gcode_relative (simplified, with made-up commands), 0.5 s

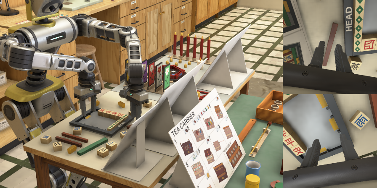R 372 -94 74, 0 1 -100, -14 -99 -1, 43. L 539 18 51, 0 0 -100, -97 26 0, 23. Base. Camera 1509 -1317 879, -53 75 -40, 82 58 0

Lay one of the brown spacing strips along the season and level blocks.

T1 G91 G1 X16.2 Y-123.2 Z-0.1 A0.1 B-0.1 C-15.6 S43.0
T2 G91 G1 X-2.2 Y-2.2 Z-2.8 A0.2 B-0.1 C0.0 S23.0
